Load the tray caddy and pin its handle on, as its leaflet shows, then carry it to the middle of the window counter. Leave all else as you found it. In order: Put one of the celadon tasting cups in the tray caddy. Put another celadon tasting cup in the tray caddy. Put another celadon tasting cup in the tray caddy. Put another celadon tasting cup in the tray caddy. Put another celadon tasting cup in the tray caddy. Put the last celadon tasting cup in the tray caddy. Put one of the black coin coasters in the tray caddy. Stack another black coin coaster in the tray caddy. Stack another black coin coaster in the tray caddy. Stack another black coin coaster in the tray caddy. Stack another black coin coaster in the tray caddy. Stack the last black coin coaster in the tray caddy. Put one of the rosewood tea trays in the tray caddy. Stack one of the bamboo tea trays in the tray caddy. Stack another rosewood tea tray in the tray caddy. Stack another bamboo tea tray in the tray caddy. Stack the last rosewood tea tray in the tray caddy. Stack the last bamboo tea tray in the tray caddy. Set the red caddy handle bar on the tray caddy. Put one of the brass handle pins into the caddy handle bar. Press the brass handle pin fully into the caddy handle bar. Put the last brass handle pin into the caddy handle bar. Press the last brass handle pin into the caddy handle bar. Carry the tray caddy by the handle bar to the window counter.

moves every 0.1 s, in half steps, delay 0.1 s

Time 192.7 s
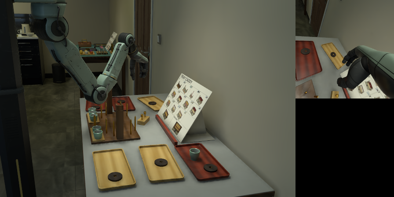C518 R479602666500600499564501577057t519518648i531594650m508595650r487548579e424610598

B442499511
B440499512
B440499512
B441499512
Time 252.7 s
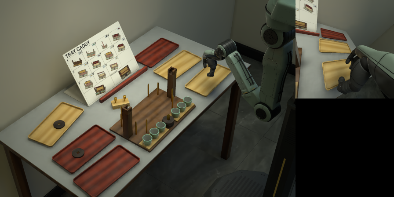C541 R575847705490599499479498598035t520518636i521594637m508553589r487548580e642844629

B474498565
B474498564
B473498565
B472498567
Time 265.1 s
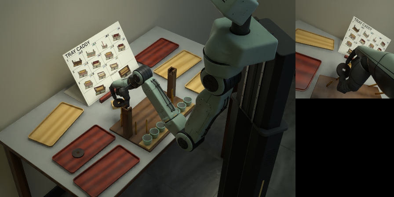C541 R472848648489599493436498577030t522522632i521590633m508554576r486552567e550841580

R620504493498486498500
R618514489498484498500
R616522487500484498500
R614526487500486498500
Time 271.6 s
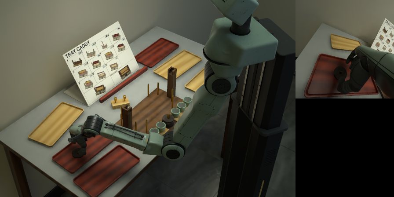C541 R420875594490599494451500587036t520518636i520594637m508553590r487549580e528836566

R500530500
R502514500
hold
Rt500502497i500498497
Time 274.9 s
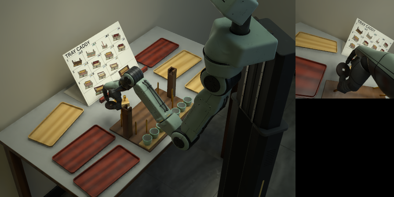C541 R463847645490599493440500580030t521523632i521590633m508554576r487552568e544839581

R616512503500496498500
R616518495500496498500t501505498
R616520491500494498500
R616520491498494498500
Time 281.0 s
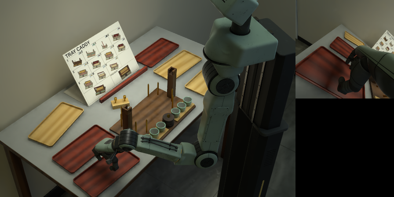C541 R455868568499600502426498567035t520518636i520594637m508552589r487548579e560844561

Rt501479508i501524501m498509519r499502513
Rt501457504i503546496m497544543r497523543
Rt499446490i506549490m498587538r496573553
Rt498459484i506535490m499593516r496602529
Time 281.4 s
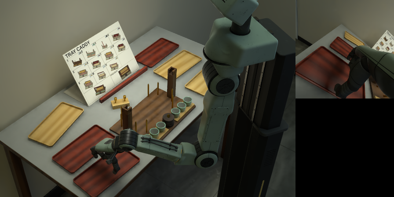C541 R455868568499600502426498567115t521478641i523637635m506592633r484569623e560844561

Ri504518491r500583502
Rr502537490
Rt500497496m500507496r502514492
Rm500502499
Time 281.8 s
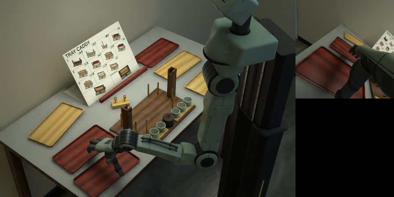C541 R455868568499600502426498567115t519457627i527655626m505655627r484651626e560844561

Rt500501500i500499501m500499501r500502500
Rt500505503i500496505m500495505r500495505
Ri500495505
Rt500505504i500495505m500495505r500495505
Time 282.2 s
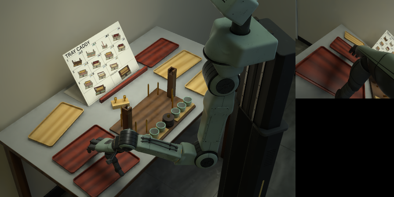C541 R455868568499600502426498567115t519460628i527652630m505652631r484651628e560844561

Rt500504506i500494505m500495505r500496504
Ri500495504m500495504
Rt500504504
Rt500503501m500499500
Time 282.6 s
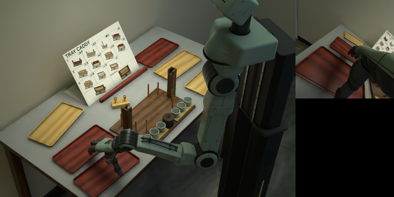C541 R455868568499600502426498567115t519464634i527646635m505646636r484647632e560844561

Rt500499499i500501500m500500501
Rt500501501m500501500
Rt500503502i500498501m500498501
Rt500501501i501499501m500499500
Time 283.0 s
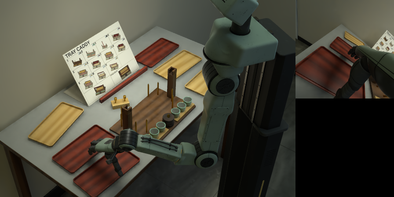C541 R455868568499600502426498567115t519467636i527645635m505645636r484647632e560844561

R500502500t500499499
R500522500t500499499
R500548498
R500552498t500500501
R500540500
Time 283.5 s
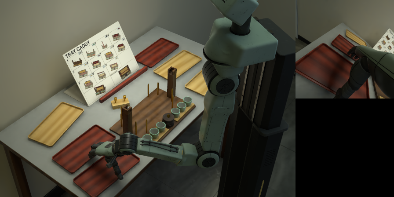C541 R454876567499600502426498567115t519466635i528646635m505645636r484647632e562844562

R500524500
hold
hold
Rt500501500i500498501m500500501r500498501
Rt500505502i500495504m500496504r500495504
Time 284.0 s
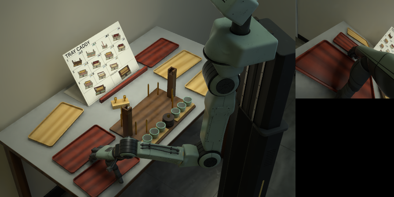C541 R454879567499600502426498567115t519466636i528645636m505646636r484647632e563844562

Rt500508504i500492506m500493506r500492506
Rt500510506i500490508m500490508r500490508
Rt500509505i500489507m500489507r500489508
Rt500503503i500488507m500488507r500488507
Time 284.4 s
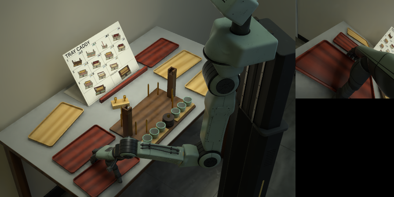C541 R454879567498600502426498567115t519474640i528637643m505636644r484637640e563844562

Rt500495497i500496502m500499500r500498501
Rt500504501i499493502m500499499r500497501
R502504500498500500500t500515505i499491502m500499498r500498501
Rt500520507i499489503m500495500r500498501
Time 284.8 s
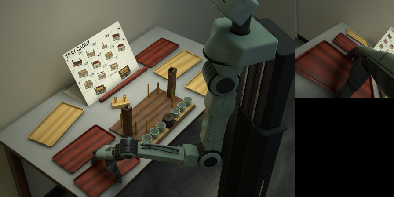C541 R454879567498600502426497567115t519473640i527634644m505634645r484633642e564844562

R500502500i500489503m500494501r500497501
Rt500521505i500484506m500490503r500496501
hold
hold
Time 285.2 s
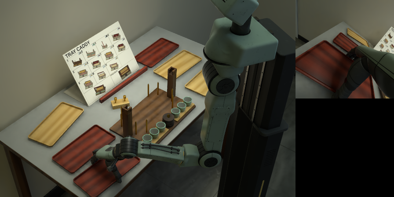C541 R454879567498600501426497567115t521476641i527635644m505633645r484634642e564844562

R500502500t498518505i500482506m500489503
R500500500
R500472500500500502500
R502434500500500506500t497519505
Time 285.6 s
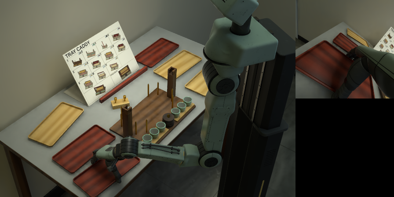C541 R454877567497600502426496567115t521476641i528635645m505633646r484633642e564844562

R502400500500500510500
R502384500500500512500
R502378500500500514500
R502376500502500514500t496519504r500497501
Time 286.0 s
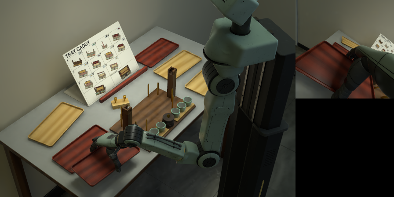C541 R455852567487599501426489567115t520476641i528635645m505633646r484634642e560844561

R502378508502500514500
R504380518502500512500
R508400548504500508500
R511424580506500506500
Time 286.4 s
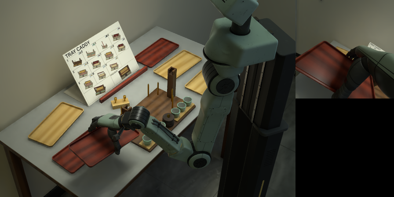C541 R455828573478597504428481566115t520477641i528635644m505633646r484634642e550842560

R515444600506498502500
R515460604506498500500
R515468604508498500500
R515470604508500500500t496519505i500483506r501497501
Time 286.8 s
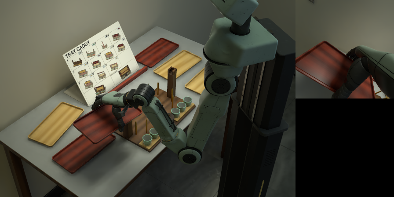C541 R459818596476597507427478564115t520477641i528635644m505633646r484634642e544841567

R519472604508500498500
R523476604508500498500
R531484602508500498500
R545498594506498496500
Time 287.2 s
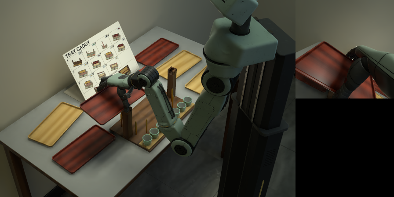C541 R464813619478597511426476562115t518476641i528635645m505633646r485634642e540839577

R557510588504498494500
R567520584504500494500
R573526581502500494500
R577530581502498492500
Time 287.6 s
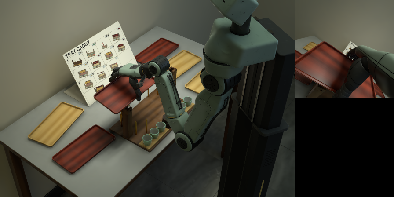C541 R479817639482597513423478560115t518476641i528635645m505633646r485634642e548840582

R577530583502498490500
R575532581502500490500t499520505
R569540574500500492500
R548556550496500490500
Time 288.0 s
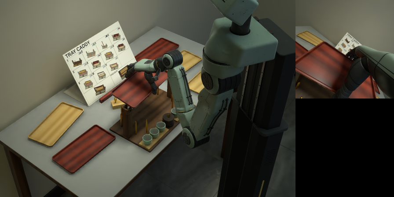C541 R496826657488598512421483559115t518476641i528635645m505633646r485634642e554840586

R522572524492500490500
R504582508490500490500
R498582500488500490500
R498570500490500492500
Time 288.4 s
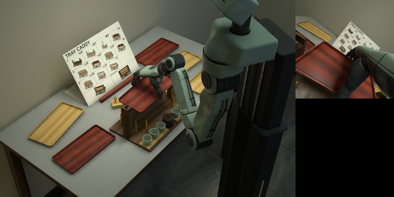C541 R499843660495600504420494559115t519476641i528635645m505633646r485634642e557841582

R500552500494502494500
R500528500t499520505i499484505m501488502r500498500
R500508498500500500500
hold
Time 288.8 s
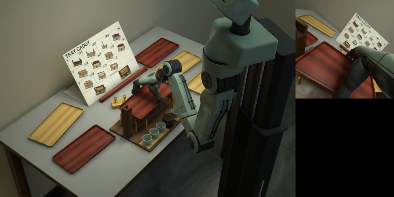C541 R499851660498600501420498560115t519476641i528635645m506633646r485635641e558842580

hold
R500506504498500502500r500499500
R498514506496500506500
R500520502
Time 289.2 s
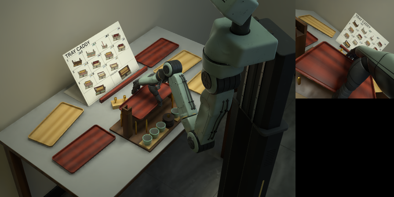C541 R499853660496600499420497560115t519476641i528635645m506633646r484635641e558842580

R500524500
R500530498
R500536500
R500546500
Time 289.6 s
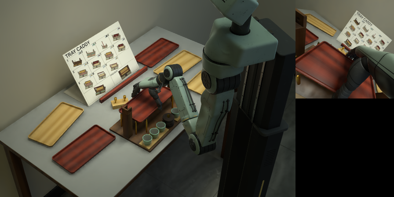C541 R499860660495600499420497560115t519476641i528635645m506633646r484635641e560843577

R500556498
R500556498
R500548500
R500534500
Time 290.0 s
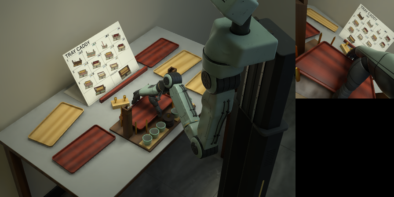C541 R498872660495600499420497560115t519476641i528635645m506633646r484635641e562843572

R502522500
hold
R500502498
hold
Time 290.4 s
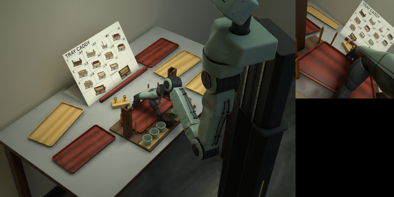C541 R499875660495600499420496560115t519476641i528635645m506633646r484635641e562843571

R500498500
R500500500t504517505i500489504m500491502r500499500
Rt498505502i500496502m500497501r500499500
Rt499500500i500501500m500501500r500501500
Rt499499499m500501499r500501500
Rt499499499i500500499r500501499
Rt499499499i500500499m500500499r500501499
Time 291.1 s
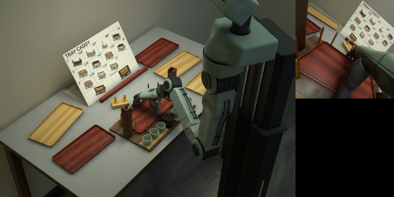C541 R499875660495600499420496560115t519475641i528638644m506635646r484636640e562843571

Rt503497498i500503497m500503497r500503497
Rt500493496i500508494m500507494r500506495
Rt496493495i499506494m500508493
Rt498497498i499502497m500504496
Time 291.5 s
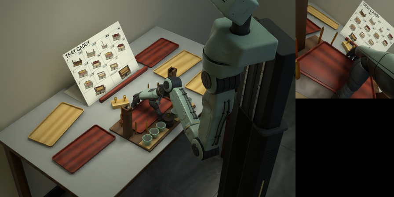C541 R499875660495600499420497560115t520469638i528642640m506640641r484640636e562843571

R500492500t500502501m500501500
R500460500t502504502i500499501
R498424500i500499501
R484400502500498500500
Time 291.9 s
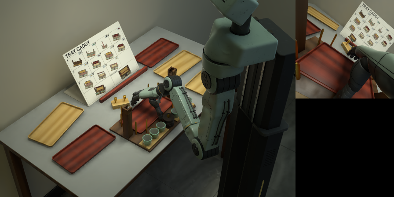C541 R499869660495600499420496560115t519470638i527642638m506642640r484642635e561843574

R466392502t500498499i500501499m499502498r499502498
R432412504500496498500t500495498i500504497m499504496r499504497
R398442503
R380470497500494500500m500502498
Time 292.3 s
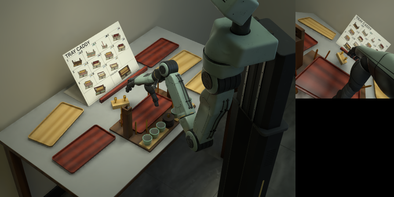C541 R487849661496600500419496558115t519468636i527644637m505645637r484645633e551840587

R376492489500494500500
R376508481500494500500
R378520477502494502500
R378526475502494502500
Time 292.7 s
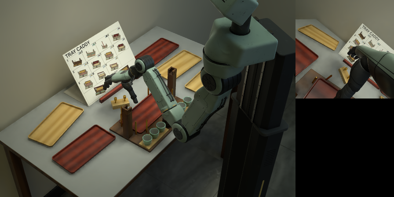C541 R460848658497600499416498555115t519466636i527646636m505646636r483646632e538835592

R380528473502494502500
R380526473502494502500
R380526473502494502500
R378528475502494502500
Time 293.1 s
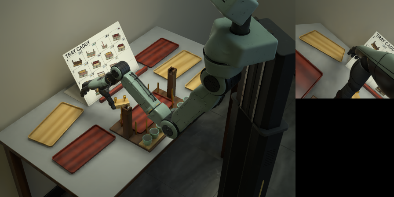C541 R433854652498600500414498551115t519466636i527646636m505646636r483646632e524829593

R380528475502494502500
R390526475502496502500
R398524477504496502500
R408520479502496504500
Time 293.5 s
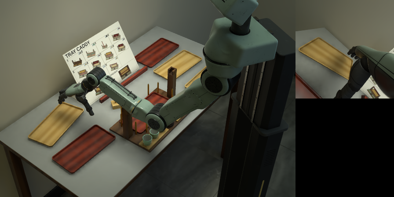C541 R407860647499600500412499547115t519466636i527646636m505646636r483646632e508819595

R420516483502496504500
R428518488502496502500
R446524490
R468530494
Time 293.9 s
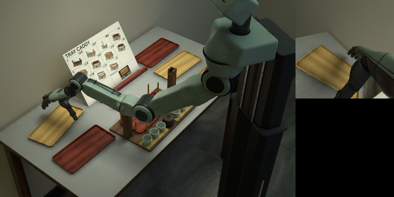C541 R389864643499600500410499544115t519466636i527646636m505646636r483646632e496807596

R486524498
R498510500
hold
hold
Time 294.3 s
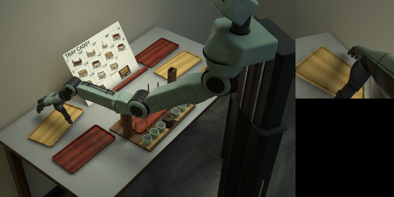C541 R386868642498600501410498544115t519466636i527646636m505646636r483646632e494806596

hold
hold
R500530500
R500556500502498502500
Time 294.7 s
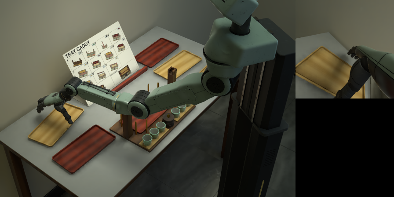C541 R386870642498600501410498544115t519466636i527646636m505646636r483646632e494806596

R500554500
R500538500
R500520500
hold
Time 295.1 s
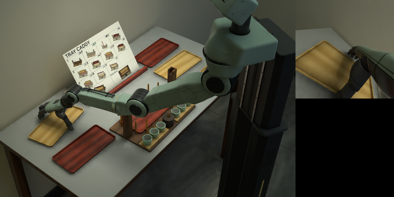C541 R386879642497600502410497543115t519466636i527646636m505646636r483646632e493804597

hold
Rt500502501i500497502m500498502r500498501
Rt501506503i500493505m500495505r500495504
Rt501509505i500490507m500491507r500492507
Rt500511506i500489507m500489507r500490508
